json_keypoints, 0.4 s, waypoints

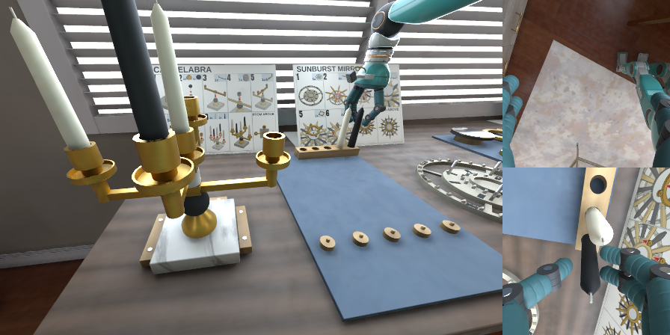R 463 -633 125, 0 1 -100, 97 -23 0, 26, tips 0 -22 145, 12 22 146, -12 21 147. L 221 468 396, 0 0 -100, 0 -100 0, 126, tips 0 75 145, 12 -74 147, -12 -74 147. Base. Head -34 30. Camera 182 -51 278, 72 -48 -50, -56 -83 0
{"right": {"points": [462.6, -634.4, 244.7, 440.1, -627.7, 124.7, 485.3, -638.4, 124.6], "thumb": [0.0, -22.2, 145.0], "index": [11.5, 21.5, 146.4], "middle": [-11.5, 21.2, 146.5]}, "left": {"points": [220.7, 468.0, 516.3, 221.0, 395.0, 396.3, 220.8, 541.1, 396.3], "thumb": [0.0, 75.1, 145.4], "index": [11.5, -74.1, 146.5], "middle": [-11.5, -74.1, 146.5]}, "base": [0.0, 0.0, 0.000], "head": [-0.592, 0.523]}

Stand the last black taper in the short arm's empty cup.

{"right": {"points": [462.7, -633.4, 232.7, 440.1, -627.7, 112.7, 485.3, -638.4, 112.6], "thumb": [0.0, -22.3, 144.9], "index": [11.5, 21.6, 146.3], "middle": [-11.5, 21.3, 146.4]}, "left": {"points": [221.0, 467.8, 515.9, 221.0, 394.7, 396.0, 221.0, 540.8, 395.9]}, "base": [0.0, 0.1, 0.000]}
